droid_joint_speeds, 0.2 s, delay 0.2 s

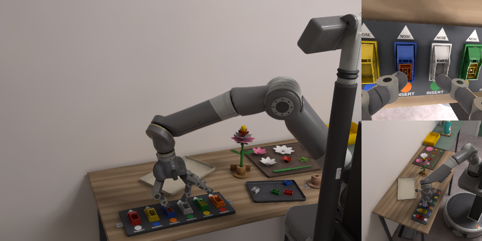R joints -84 34 -21 86 -18 83 120, 288 522 67, 5 -16 -99, 16 -97 17, 41, tips 0 -33 176, 30 119 162, 0 31 178, -30 122 159. Torso joints 578. Camera -927 744 845, 91 -18 -36, -20 -98 0

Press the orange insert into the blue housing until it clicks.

[0.00, 0.03, 0.01, 0.06, 0.05, -0.11, 0.04, 0.73, 0.000, 0.000, 0.000, 0.000, 0.000, 0.000, 0.000, 0.000, 0.000, 0.000, 0.000, 0.000, 0.000]
